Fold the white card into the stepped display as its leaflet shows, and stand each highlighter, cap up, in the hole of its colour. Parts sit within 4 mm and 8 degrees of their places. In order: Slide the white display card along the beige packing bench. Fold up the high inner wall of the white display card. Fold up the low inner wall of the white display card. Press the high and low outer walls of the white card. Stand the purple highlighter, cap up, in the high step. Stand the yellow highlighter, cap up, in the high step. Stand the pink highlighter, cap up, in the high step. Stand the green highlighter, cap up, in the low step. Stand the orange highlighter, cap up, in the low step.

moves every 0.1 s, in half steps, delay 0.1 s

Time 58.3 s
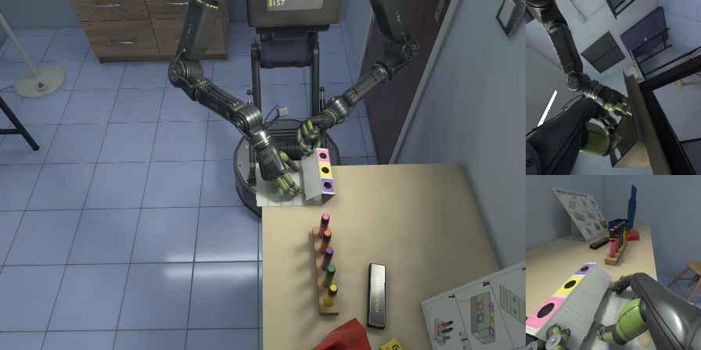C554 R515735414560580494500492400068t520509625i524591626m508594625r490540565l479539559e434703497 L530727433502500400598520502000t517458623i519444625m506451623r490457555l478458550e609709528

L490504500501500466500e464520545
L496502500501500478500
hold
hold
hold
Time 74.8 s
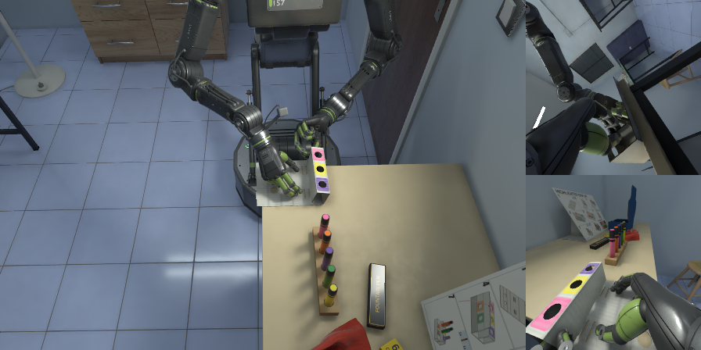C554 R515735415560580494500492400068t520509625i524591626m508594625r490540565l479539559e434703497 L529728433502500400599511502000t515459624i524448625m508448624r490457555l478458550e600713537

L494502502500498490500
L494502502500500488500
L494502502500500488500t497473486m497510495
L496500502500500492500
hold
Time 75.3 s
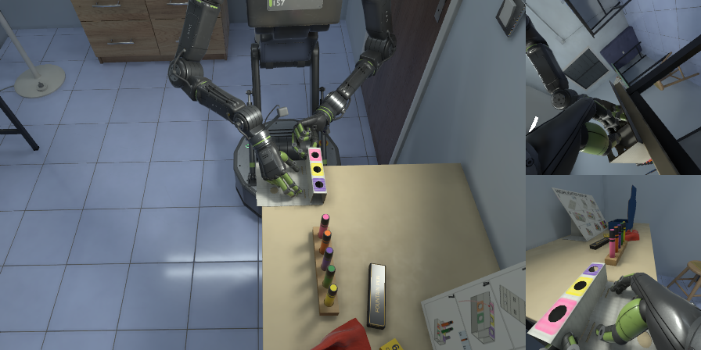C554 R515735415560580494500492400068t520509625i524591626m508593625r490540565l479539559e434703497 L527729434503500400600502503000t515459623i524447625m506448624r490457555l478458550e597714540

Lm500511494
hold
hold
L502500502500500496500
L502502502500500494500t497473486m497509495
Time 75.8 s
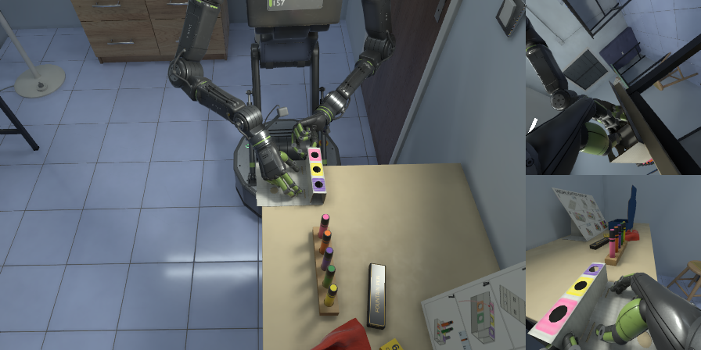C554 R515735415560580494500492400068t520509625i524591626m508593625r490540565l479539559e434703497 L527729434502500400600501502000t516459624i524448625m508449624r490457555l478458550e596714540

L500502500500500492500
L496504500500500488500
L496504502501498486500t497476488i497511495
L496502500501498486500t496481492i498508497m499507497
L498502500500500492500t496480491i498509496m499508496
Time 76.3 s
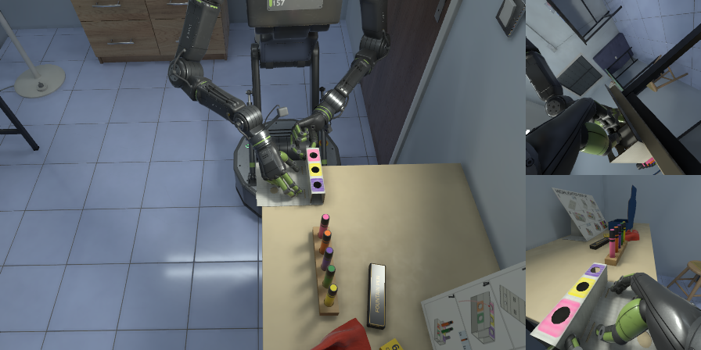C554 R515735415560580494500492400068t520509625i524591626m508593625r490540565l479539559e434703497 L527730434503501400600491503000t516459624i523447625m507448624r490457555l478458550e593715542

Lt497477489i498511495m499509495
L500500500t498474487i498513494m499510494
Lt498472486i497513494
hold
R502522510 L500502502
R502522512 L500500506
